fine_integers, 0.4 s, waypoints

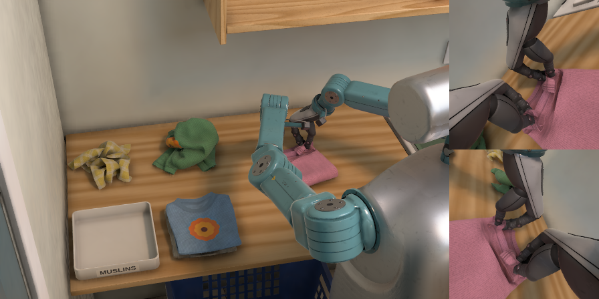R 642 -71 40, -14 -8 -99, 88 45 -16, 1, tips 16 35 125, 22 51 126, 6 52 125. L 643 26 41, -14 7 -99, -89 43 16, 1, tips 16 -35 124, 22 -51 126, 6 -51 125. Base. Camera -586 760 1234, 69 -33 -64, -42 -91 1
64188,-7119,4035,-15953,-26040,2139,141,1580,3522,12488,2166,5103,12565,584,5222,12545,64264,2596,4058,16186,-25892,-2058,141,1566,-3475,12422,2189,-5114,12556,566,-5118,12481,0,0,0

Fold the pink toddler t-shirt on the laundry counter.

65287,-7144,3850,-16491,-26392,689,2797,1479,2545,12416,2091,6832,12448,339,6794,12516,65281,2715,3876,16774,-26283,-722,2748,1467,-2572,12378,2074,-6778,12483,403,-6786,12468,3,-7,1
